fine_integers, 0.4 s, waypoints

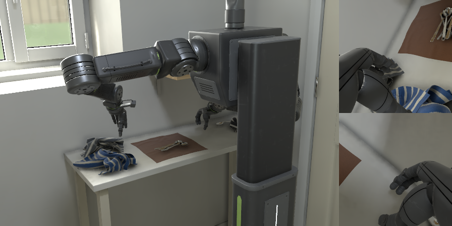R 473 -177 853, 22 1 -98, 97 -7 21, 42, tips 12 12 105, 20 67 106, 6 67 106, -8 33 55, -18 33 50. L 382 281 951, 0 0 -100, -82 57 0, 81, tips 13 10 103, 18 -89 104, 3 -90 105, -11 -90 102, -24 -88 86. Base. Camera -877 833 1420, 82 -50 -29, -53 -85 -3
47273,-17735,85322,21812,20444,2473,4175,1235,1230,10452,1999,6652,10563,562,6679,10553,-802,3340,5533,-1789,3273,5007,38166,28108,95090,14528,-27823,36,8060,1270,1037,10330,1771,-8904,10425,337,-8954,10525,-1051,-9011,10210,-2363,-8789,8573,0,0,0

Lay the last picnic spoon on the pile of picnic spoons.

53780,-33437,83887,21394,21300,1784,4382,1248,1209,10452,1998,6767,10563,561,6782,10552,-805,3351,5483,-1748,3299,4937,38167,28073,95104,14529,-27823,41,8060,1270,1037,10330,1771,-8904,10425,337,-8954,10525,-1051,-9011,10210,-2363,-8789,8573,1,-3,0
